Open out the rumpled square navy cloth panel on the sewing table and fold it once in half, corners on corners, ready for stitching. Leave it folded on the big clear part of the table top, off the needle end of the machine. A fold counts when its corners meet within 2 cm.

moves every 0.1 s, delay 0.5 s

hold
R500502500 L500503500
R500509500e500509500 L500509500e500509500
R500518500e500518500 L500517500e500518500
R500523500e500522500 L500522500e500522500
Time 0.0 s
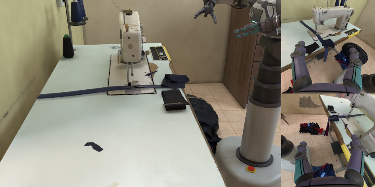C526 R579572606473544414405474516083t500450596i508549597m492549597e640558668 L584556479422535552554495584083t500550596i508451597m492451597e663572462

R500522500e500521500 L500523500e501522500
R500519500e500521500 L500519500e500521499
R500512500e500516500 L500512500e498514499
hold
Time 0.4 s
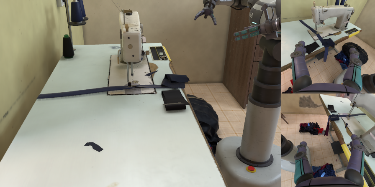C526 R579576606473544414405474517083t500450596i508549597m492549597e640561668 L584560479422535552554495584083t500550596i508451597m492451597e663576463

hold
hold
hold
L498498503502500500500t500499500i500501500m500501500
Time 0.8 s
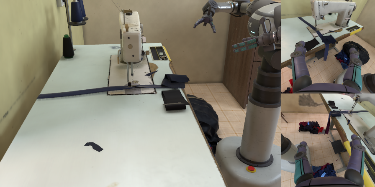C526 R579584606473544414405474517083t500450596i508549597m492549597e640570668 L584568479422535552554495584083t500550596i508451597m492451597e663585462

L494496506506500499500t500493503i500506502m500506502
L489494511511500499500t500499500i500501500m500501500
L485492515514499498500t500496500i500504500m500504500
L482492516516498497500i500503499m500503499
L481493517518498497500t500497499
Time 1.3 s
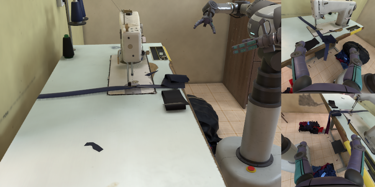C526 R579584606473544414405474517083t500450596i508549597m492549597e640570668 L584568480422535552554495584083t500550596i508451597m492451597e663584462

L480496516518498496500t500497499i500504499m500504499
L481499515517497495500t500497500i500504500m500504500
L482502514517496494500t500497500i500505500m500505500
L482504513516496494500t500495500i500505500m500505500
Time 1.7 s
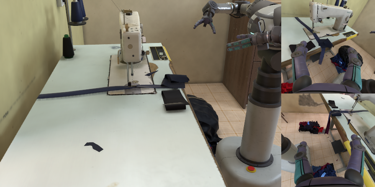C526 R579584606473544414405474517083t500450596i508549597m492549597e640570668 L579565485422527557553480582080t500546597i508455597m492455597e660581460

L482507512516495493500t500497500i500505500m500505500
L483509511516494492500t500496500i500505500m500505500
L484511511515494492500t500494500i500505500m500505500
L485513509514494492500t500496500i500505500m500505500
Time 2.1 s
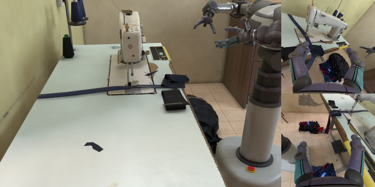C526 R579584606473544414405474517083t500450596i508549597m492549597e640570668 L570564491421516559548455576072t500542596i508460597m492460597e655575458

L488512506511494493500t500494500i500505500m500505500
L490512505508494494500t500498500i500504500m500504500
Re501501499 L491512505508495494500t500498500i500503500m500503500
L490514506509494493500t500498500i500504500m500504500
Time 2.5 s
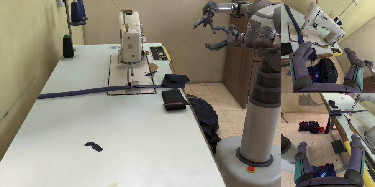C526 R579584606473544414405474517083t500450596i508549597m492549597e640570668 L562567496418511556536433565062t500538596i508465597m492465597e650567457

L491519507511493491500t500497500
L491524508512492490500t500496500i500504500m500504500
L491526507511491489500t500496500i500504500m500504500
L493527506510490488500t500496500i500504500m500504500
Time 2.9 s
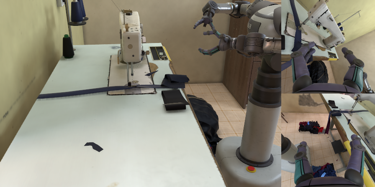C526 R579585606473544414405474517083t500450596i508549597m492549597e639571668 L557573499414511551523421556051t500533596i508470597m492470597e645563457

L495529506509490488500t500497500
L497530507509490488500t500496500i500504500m500504500
L499531507509489488500t500495500
L501532507507489487500t500495500i500503500m500503500
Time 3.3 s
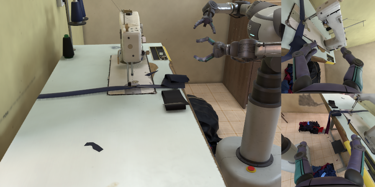C526 R579584606473544414405474517083t500450596i508549597m492549597e639570668 L553581502411515543506410544045t500530596i508474597m492474597e637562458

Re500500499 L503533506506489487500t500493498i500505499m500505499e491523504
L504533506506489487500t500482494i500515496m500515496
L506534504506489487500t500498500i500501500m500501500
L504527505505492490500t500498500i500502500m500502500
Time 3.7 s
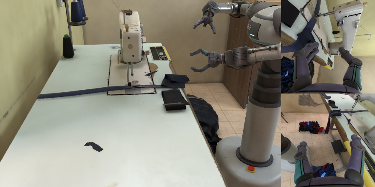C526 R579584606473544414405474517083t500450596i508549597m492549597e639570668 L551594505409525532484406529037t500526596i508478597m492478597e629562460

L503518504503494493500t500507503i500494502m500494502
L502510502502497496500
Lt500503501
hold
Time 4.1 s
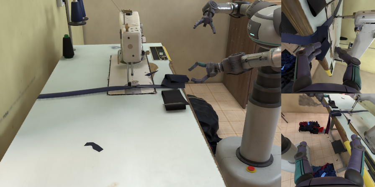C526 R579584606473544414405474516083t500450596i508549597m492549597e640570668 L552609507411540520463409515017t500514594i508486595m492486595e624569462

hold
L496500500
L492500501t500499500i500501500m500501500
L488500502
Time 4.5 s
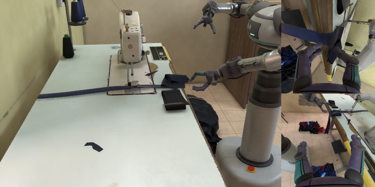C526 R579584606473544414405474517083t500450596i508549597m492549597e640570668 L553616508413547516454412508025t500518596i508482597m492482597e622570463

L486501502
L487501502
L490501501t500499500i500501500m500501500
L494498500500502500500t500494498i500504499m500504499
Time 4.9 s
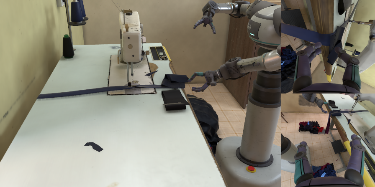C526 R579584606473544414405474517083t500450596i508549597m492549597e640570668 L551616509413547516454412508026t500519596i508482597m492482597e621570464

L497496500500505500500t500498500i500501500m500501500
L496496499499509499500t500497500i500502500m500502500
L496496499499513499500t500488495i500510497m500510497
L496496499500513499500t500476486i500519492m500520491
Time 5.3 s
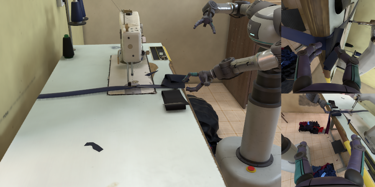C526 R579584606473544414405474517083t500450596i508549597m492549597e640570668 L546616509413547516454412508024t500518596i508483597m492483597e617570466

L497497499500510499500t500468474i500528484m500528483
L499498500500505500500t500508505i500495503m500495503
L500500500500502500500t500516508i500490505m500489505
Lt500520509i500488505m500487506
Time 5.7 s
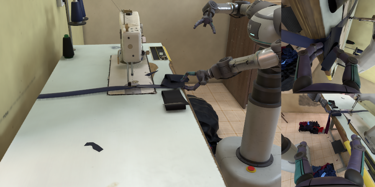C526 R579584606473544414405474517083t500450596i508549597m492549597e640570668 L544615509416548527455412515016t500513595i508486596m492486596e617568465

Lt500512504i500493502m500492503
Lt500502500i500498500m500498500
Lm500501499
Lt500497499m500502499
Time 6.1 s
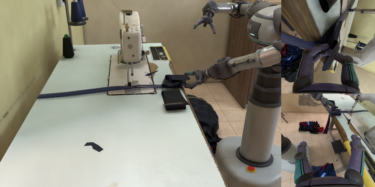C526 R579584606473544414405474517083t500450596i508549597m492549597e640570668 L544614509420548535456412519002t500505593i508492595m492493595e618567465

hold
Li500501500
Li500501500
Li500501500
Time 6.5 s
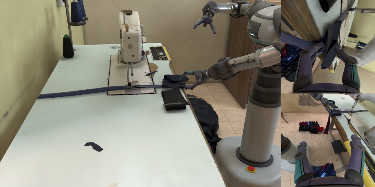C526 R579584606473544414405474517083t500450596i508549597m492549597e640570668 L544614509420548535455413519017t500514596i508487597m492487597e618567465

Li500499500
Li500499500
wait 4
Lt500497500i500502500m500502500
Lt500494500i500505500m500505500
hold
Lt500494500i500505500m500505500
Lt500494500i500505500m500505500
Lt500494500i500505500m500505500
Lt500494500i500505500m500505500
Lt500494500i500505500m500506500
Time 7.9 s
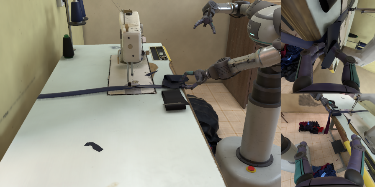C526 R579584606473544414405474517083t500450596i508549597m492549597e640570668 L544614509420548535455413519008t500510596i508490597m492490597e618567465

Lt500494499i500506499m500506499
Li500508499m500507499
Lt500494497i500505498m500504498
Lt500492496i500506497m500505497
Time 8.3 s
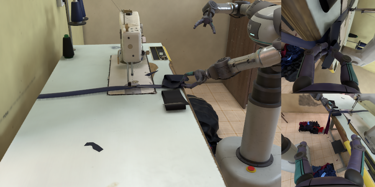C526 R579584606473544414405474517083t500450596i508549597m492549597e640570668 L544614509420548535455413519000t500504597i508495597m492495597e618567465

L500499500i500506497m500505497
L500497500500500499500
L500495500499500497500
L498490501497500494500
L496483501496500492500
L494475501496500490500
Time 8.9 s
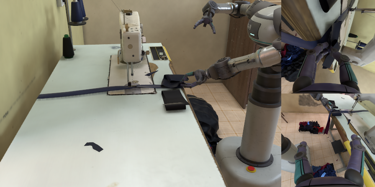C526 R579584606473544414405474517083t500450596i508549597m492549597e640570668 L544614509420548535455413519000t500504598i508495598m492497598e618567465

L491470500495500488500
L489467500495500488500
L488465499495500489500
L488465498495499490500
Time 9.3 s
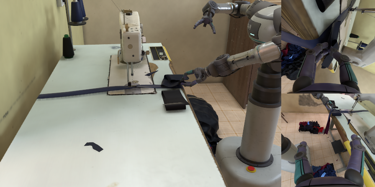C526 R579584606473544414405474517083t500450596i508549597m492549597e640570668 L543610509424556533449417522000t500503598i508495598m492497598e615557467

L489467498495499491500
L492475499496500493500
L495484500497500495500
L498492501
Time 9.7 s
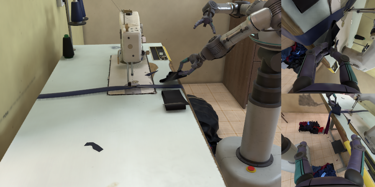C526 R579584606473544414405474517083t500450596i508549597m492549597e639570668 L539598509434569530437427527000t500503598i508495598m492497598e608531487

L500498501
hold
hold
hold
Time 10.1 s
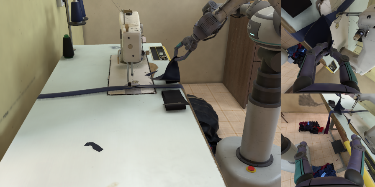C526 R579584606473544414405474517083t500450596i508549597m492549597e639570668 L535586509442578525429437531000t500503598i508495598m492497597e606523507

hold
hold
hold
hold
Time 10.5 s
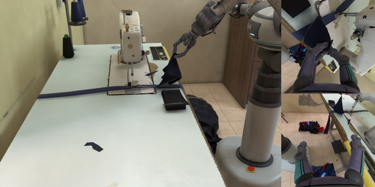C526 R579584606473544414405474517083t500450596i508549597m492549597e640570668 L535585509443579524428438531000t500503598i508495598m492497597e606522508

hold
hold
hold
hold
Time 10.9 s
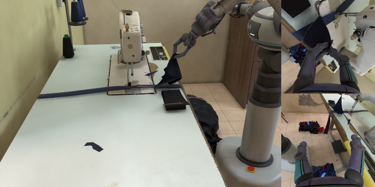C526 R579584606473544414405474517083t500450596i508549597m492549597e640570668 L535585509443579524428438531000t500503598i508495598m492497597e606522508

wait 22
L499495498498502500500
L498489497496504501500
L496481495493508503500
L494474492491511504500
L493470490489513504500
L493468490488513505500
L494470489488513505500
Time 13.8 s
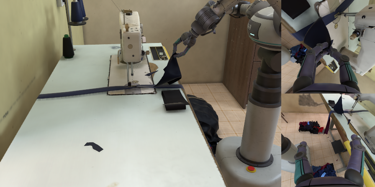C526 R579584606473544414405474517083t500450596i508549597m492549597e640570668 L535583508443579523429439535000t500503598i508495598m492497597e606522509

L495473487487513504500
L496478485487513504500
L497483483487512504500
L499487480486512503500
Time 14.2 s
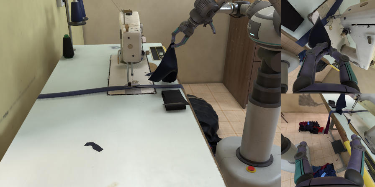C526 R579584606473544414405474517083t500450596i508549597m492549597e640570668 L532570504443579521441442556000t500503598i508495598m492497597e608521510

L500490478485511503500
L501492477486511503500
L501494477486511503500
L502495476485511503500
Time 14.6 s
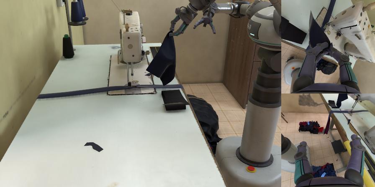C526 R579584606473544414405474517083t500450596i508549597m492549597e640570668 L530561498442580517457452577000t500503598i508495598m492497597e608521507

L502496476485511503500
L502496476485511502500
L502497476485512501500
L501498475485512500500
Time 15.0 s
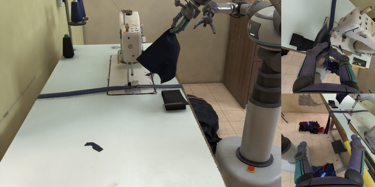C526 R579584606473544414405474517083t500450596i508549597m492549597e640570668 L530557488441580509473469591000t500503598i508495598m492497597e608522503

L501499475485511500500
L502499476486511499500
L502500477486511499500e497505490
L502501476485511498500
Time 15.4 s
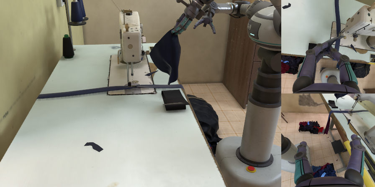C526 R579584606473544414405474517083t500450596i508549597m492549597e640570668 L531555477440580502490491599000t500503598i508495598m492497597e608523499

L501500476485511498500
L502501476485511498500
L502501476485511498500
L502501475485510498500
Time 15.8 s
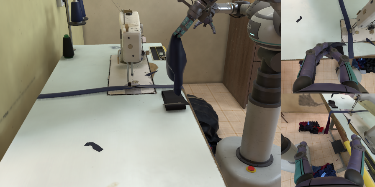C526 R579584606473544414405474516083t500450596i508549597m492549597e640570668 L532555466441580494507512599000t500503598i508494598m492497597e607527494

L503502474484510498500
L504503473484509498500
L504503472484508498500
L505504470483507499500
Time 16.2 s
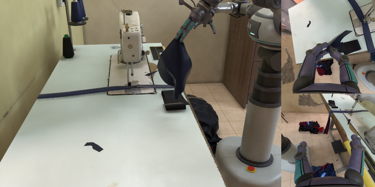C526 R579584606473544414405474517083t500450596i508549597m492549597e640570668 L533556456442580486524534591000t500503598i508494598m492497597e605532490

L505505469482506499500
L506505469482506499500
L506506468482505499500
L507506469483505500500
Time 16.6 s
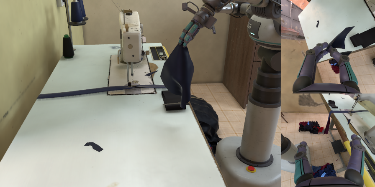C526 R579584606473544414405474517083t500450596i508549597m492549597e640570668 L535557444442578475538553576000t500503598i508494598m492497597e604539485

L507505471484504500500
L505504478488503499500
L503503486492502499500
L501501493
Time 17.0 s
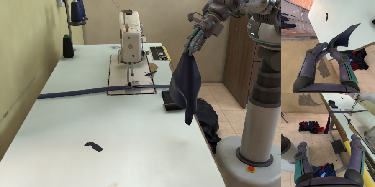C526 R579584606473544414405474517083t500450596i508549597m492549597e640570668 L538559430441570460545570556000t500503598i508494598m492497597e605542481

hold
hold
L500500501500500500500
hold
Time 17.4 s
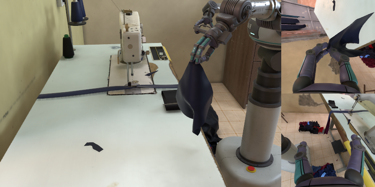C526 R579584606473544414405474517083t500450596i508549597m492549597e640570668 L540561420439563451548578540000t500503597i508494598m492497597e607545478

L500499500
hold
hold
hold
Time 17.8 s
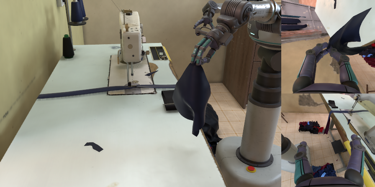C526 R579584606473544414405474517083t500450596i508549597m492549597e640570668 L540561420439562451548578539000t500503597i508494598m492497597e606546478

hold
hold
hold
hold
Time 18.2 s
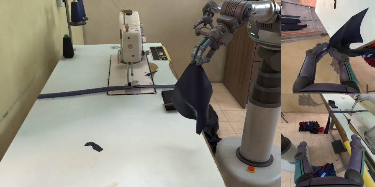C526 R579584606473544414405474517083t500450596i508549597m492549597e640570668 L540561420439562450548578539000t500503597i508494598m492497597e606546478

hold
hold
hold
hold
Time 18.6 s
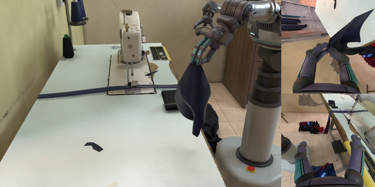C526 R579584606473544414405474517083t500450596i508549597m492549597e640570668 L540561420439562450548578539000t500503597i508494598m492497597e606546478

hold
hold
hold
hold
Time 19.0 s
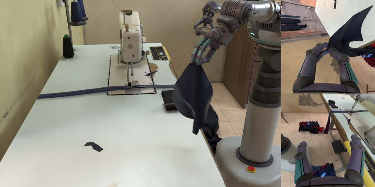C526 R579584606473544414405474517083t500450596i508549597m492549597e640570668 L540561420439562450548578539000t500503597i508494598m492497597e606546478

hold
hold
hold
hold
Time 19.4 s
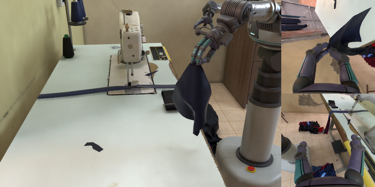C526 R579584606473544414405474517083t500450596i508549597m492549597e640570668 L540561420439562450548578539000t500503597i508494598m492497597e606546478

hold
hold
hold
hold
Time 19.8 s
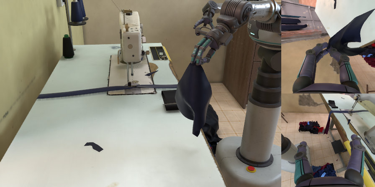C526 R579584606473544414405474517083t500450596i508549597m492549597e640570668 L540561420439562450548578539000t500503597i508494598m492497597e606546478

hold
hold
hold
hold
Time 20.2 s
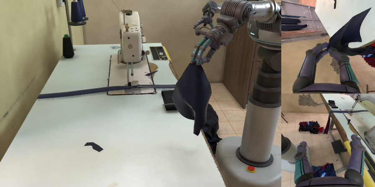C526 R579584606473544414405474517083t500450596i508549597m492549597e640570668 L540561420439562450548578539000t500503597i508494598m492497597e606546478

hold
hold
hold
hold
hold
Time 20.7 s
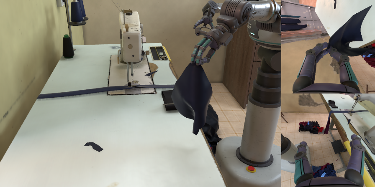C526 R579584606473544414405474517083t500450596i508549597m492549597e640570668 L540561420439562450548578539000t500503597i508494598m492497597e606546478

hold
hold
hold
hold
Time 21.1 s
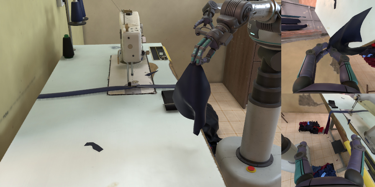C526 R579584606473544414405474517083t500450596i508549597m492549597e640570668 L540561420439562450548578539000t500503597i508494598m492497597e606546478

hold
hold
hold
L504501497501501502500
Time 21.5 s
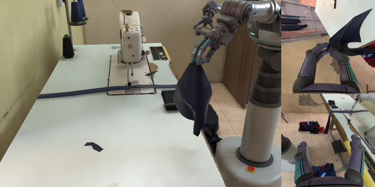C526 R579584606473544414405474517083t500450596i508549597m492549597e640570668 L540561420439562450548578539000t500503597i508494598m492497597e606546478

L508502494503502505500
L514505491506503509500
L518508488508504512500
L521510487509506514500
L520512488508507514500
L512519495504508513500
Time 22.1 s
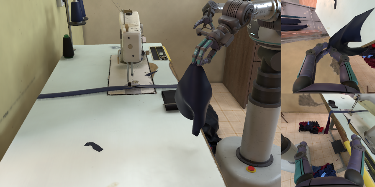C526 R579584606473544414405474517083t500450596i508549597m492549597e640570668 L541562419436561453546579540000t500503597i508494598m492497597e609542477

L503524504498509511500
L493523512493508506500
L486522517489507502500
L483522519487507500500
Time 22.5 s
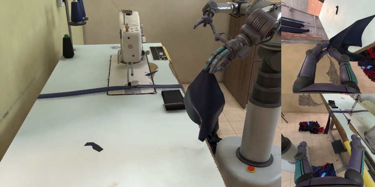C526 R579584606473544414405474517083t500450596i508549597m492549597e640570668 L550566414422552465534582546000t500503597i508494599m492497597e623540468

L483522519488506500500
L482522519489506500500
L482521519490506499500
L481520519492506498500
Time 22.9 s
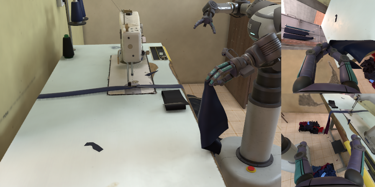C526 R579584606473544414405474517083t500450596i508549597m492549597e640570668 L546577419413540471531590532000t500503597i508494599m492497597e628547462

L480519519494506498500
L479518519496506497500
L479517519498506496500
L479516519499506496500
